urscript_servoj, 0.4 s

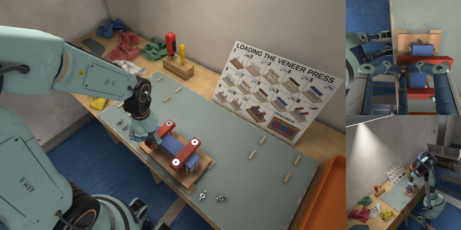R joints -11 -4 138 -3 38 45, 275 53 154, -1 0 -100, 84 -54 0, 17, tips 0 -17 133, 14 8 132, -15 8 133. Torso joints 262. Base. Camera 91 -270 741, 43 43 -79, 64 -76 -7
servoj([-0.1847, -0.0646, 2.4013, -0.0455, 0.6652, 0.7839])
rq_move(224)
set_thumb([0.000, -0.017, 0.133])
set_index([0.014, 0.008, 0.132])
set_middle([-0.015, 0.008, 0.133])
set_torso([0.262])
set_base([0.000, 0.000, 0.0000])

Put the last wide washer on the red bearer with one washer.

servoj([-0.1828, -0.0464, 2.4117, -0.0469, 0.6342, 0.7833])
rq_move(251)
set_thumb([0.000, -0.014, 0.131])
set_index([0.011, 0.006, 0.130])
set_middle([-0.011, 0.005, 0.130])
